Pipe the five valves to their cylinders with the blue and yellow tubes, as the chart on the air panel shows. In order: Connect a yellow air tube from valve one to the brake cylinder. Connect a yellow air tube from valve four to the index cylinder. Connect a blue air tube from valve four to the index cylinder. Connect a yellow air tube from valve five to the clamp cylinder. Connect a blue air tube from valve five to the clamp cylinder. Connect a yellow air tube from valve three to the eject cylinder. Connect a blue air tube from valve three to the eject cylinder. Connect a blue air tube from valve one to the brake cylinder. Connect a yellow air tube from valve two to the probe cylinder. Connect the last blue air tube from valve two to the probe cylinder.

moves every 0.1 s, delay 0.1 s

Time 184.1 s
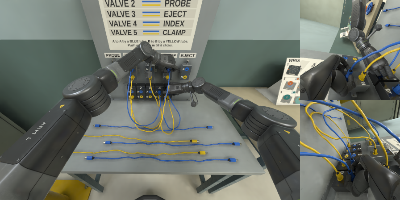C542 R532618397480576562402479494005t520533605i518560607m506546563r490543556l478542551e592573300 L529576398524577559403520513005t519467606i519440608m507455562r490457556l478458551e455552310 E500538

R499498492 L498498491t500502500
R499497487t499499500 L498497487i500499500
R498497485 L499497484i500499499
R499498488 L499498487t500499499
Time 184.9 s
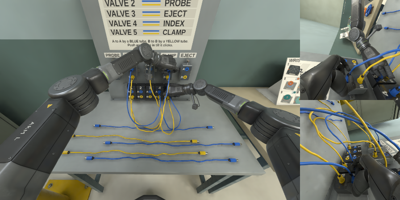C542 R532618392480576562402479494007t518532606i518562607m506545567r490542558l478540553e597573297 L529576393523577559403520512006t518468606i518438608m507457568r490459560l478461554e446552310 E500538

Rm500499505r500499505l500500503 Lm500500505r500500504
R499498498t499500500m500500502r500500504 Lm500500502r500500502l501500503
Rm500500502r500500502l500500502 L499498498m500500502r500500502
Rm500500502r500500502 L499498498m500499502r500500502l500500502
Rr500500502
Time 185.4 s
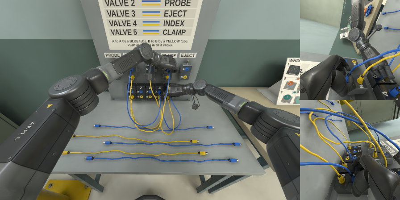C542 R532618392480576562402479494007t517531606i518563608m506544572r490541564l478540557e597573297 L529576393524577559403520512006t518468606i518438608m507457573r490459564l479461558e446552311 E500538

Rm500500502r500500502l501500501 L499498498r500501501l500500501
hold
Rm500500501 Lr500501501
Rl500499501
Rt500503500i500497500 Lt499497500i500503500
Rt500505500i501495500 Lt500495500i501505500
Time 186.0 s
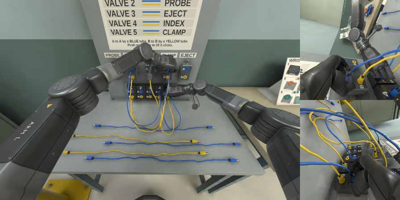C542 R532618392480576562402479494005t517533606i518561608m506544574r490540566l478539559e597573297 L529576393524577559403520512004t517467606i518439608m507456574r490460566l478461560e446552310 E500538

R498498499 L500499498i501505500
Ri501495500 Li501505500
Rt500497500i500495500 L500499499t500503500i501505500
R499498502t500496500i500495500 L499499502i501505500
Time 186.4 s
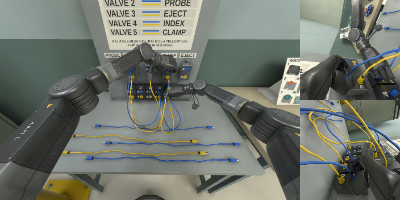C542 R532617392480576562402479494000t518535606i519556608m506544574r490540566l478539559e597573297 L529576393524577559403520512000t518465607i519445608m507456574r490460566l478461560e446552310 E500538

R499498505t500502498i500497498 L498499505t500497498i500504498m500500499r500500499
R500499508t501512494i502490493m500500497r500500498l501501498 L496500509t501486493i502511492m500500497r500500497l501499498
R501499510t502521489i504484488r500500497 L495501511t502478487i504517486
R502499512t501522487i503481486m500500497r500500497l501501497 L494502514t501477485i505520484m500500497r500500497l501500497
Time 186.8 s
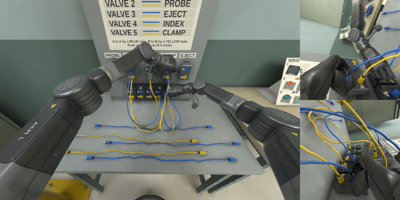C542 R532618394480576561402479494000t520535605i521554607m506544572r490541564l479540558e594573299 L529576396524577559403520513000t521465606i519446607m507456572r490460564l479460558e450552312 E500538

R501500514m500500497r500500497 L493503516m500500497r500500497l501500498
R503499516t501520488m500500497r500500497l500500498 L492503518i505520486m500500497l501500498
R502500515t501520488i504480486m500500497r500500497l500500498 L491504519t499478486m500500497r500500497l500500498
Rm500500497r500500497l500500498
